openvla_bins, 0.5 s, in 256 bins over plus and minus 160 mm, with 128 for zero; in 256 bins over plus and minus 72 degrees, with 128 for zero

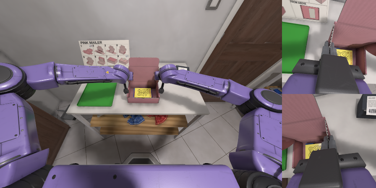R 124 -119 649, -3 -13 99, 100 -3 3, 7. L -90 -118 652, 5 -13 99, 100 4 -4, 6. Base. Head 0 52. Camera 611, 0 -62 -79

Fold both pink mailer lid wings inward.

127 161 127 168 130 130 16 128 161 128 167 127 125 10 128 128 128 128 128
